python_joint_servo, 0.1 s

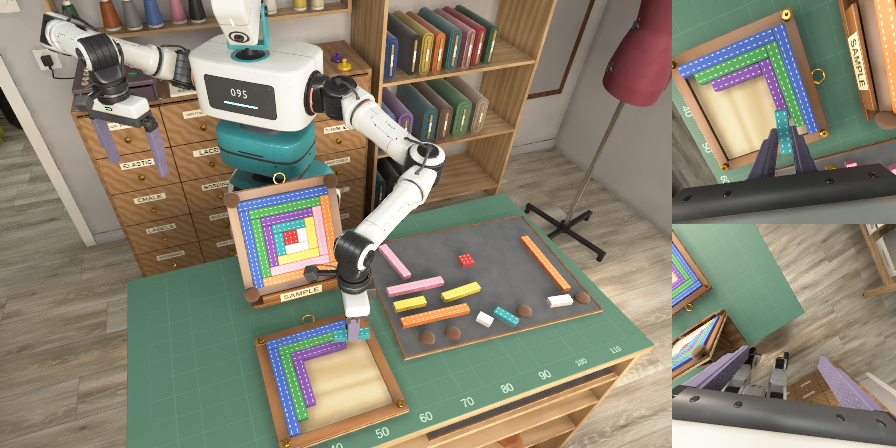R joints 126 29 -99 94 -59 97 -116, 424 -116 344, 0 0 -100, 0 -100 0, 128. L joints 74 61 -77 78 -97 87 134, 503 441 79, 0 0 -100, -88 -47 0, 23. Torso joints 392. Base. Camera 1059 620 939, -69 -27 -68, -36 93 0
right.servo_j([2.192, 0.514, -1.728, 1.644, -1.025, 1.687, -2.020])
right.gripper.move(0.128)
left.servo_j([1.291, 1.072, -1.345, 1.361, -1.695, 1.526, 2.336])
left.gripper.move(0.023)
torso.move(0.392)
base.move(0.000, 0.000, 0.000)

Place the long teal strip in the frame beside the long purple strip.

left.servo_j([1.306, 0.931, -1.341, 1.233, -1.724, 1.527, 2.476])
left.gripper.move(0.000)
